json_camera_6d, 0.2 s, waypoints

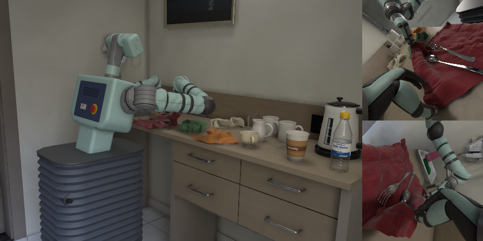R -30 -65 1989, 23 86 46, -63 -23 74, 0, tips 14 35 104, 18 42 105, 4 36 104. L -115 -53 2167, -2 98 20, -72 -16 68, 51, tips 13 -8 104, 18 -71 105, 3 -71 106. Base. Camera 1259, 2 -98 -20
{"right": {"position": [-0.030, -0.065, 1.989], "rotation": [-0.740, 0.462, -0.489, -0.632, -0.226, 0.742], "gripper": 0.000, "thumb": [0.014, 0.035, 0.104], "index": [0.018, 0.042, 0.105], "middle": [0.004, 0.036, 0.104]}, "left": {"position": [-0.115, -0.053, 2.167], "rotation": [-0.695, 0.130, -0.707, -0.718, -0.156, 0.678], "gripper": 0.051, "thumb": [0.013, -0.008, 0.104], "index": [0.018, -0.071, 0.105], "middle": [0.003, -0.071, 0.106]}, "base": [0.000, 0.000, 0.000]}

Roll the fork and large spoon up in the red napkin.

{"right": {"position": [-0.030, -0.065, 1.989], "rotation": [-0.740, 0.463, -0.489, -0.631, -0.226, 0.742], "gripper": 0.000, "thumb": [0.016, 0.059, 0.091], "index": [0.016, 0.023, 0.096], "middle": [0.004, 0.029, 0.100]}, "left": {"position": [-0.114, -0.041, 2.169], "rotation": [-0.695, 0.130, -0.707, -0.719, -0.156, 0.677], "gripper": 0.051, "thumb": [0.012, -0.008, 0.105], "index": [0.018, -0.072, 0.106], "middle": [0.003, -0.070, 0.106]}, "base": [0.000, 0.000, 0.001]}
